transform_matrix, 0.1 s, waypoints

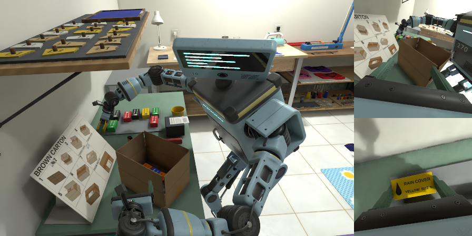R 619 -572 30, 44 -14 -89, -31 -95 0, 94. L 573 188 223, -25 -94 -24, -97 25 -1, 95. Base. Camera 631 742 802, -32 -80 -51, -92 39 -4
right matrix: 0.842 -0.313 0.439 0.619 -0.278 -0.950 -0.144 -0.572 0.462 -0.001 -0.887 0.030; gripper: 0.094
left matrix: -0.066 -0.967 -0.246 0.573 -0.231 0.255 -0.939 0.188 0.971 -0.005 -0.241 0.223; gripper: 0.095
base: 0.000 0.000 0.000

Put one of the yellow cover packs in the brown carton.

right matrix: 0.842 -0.312 0.441 0.616 -0.280 -0.950 -0.137 -0.566 0.462 -0.008 -0.887 0.071; gripper: 0.090
left matrix: -0.064 -0.967 -0.247 0.573 -0.232 0.255 -0.939 0.188 0.971 -0.003 -0.240 0.222
base: 0.000 0.000 0.001
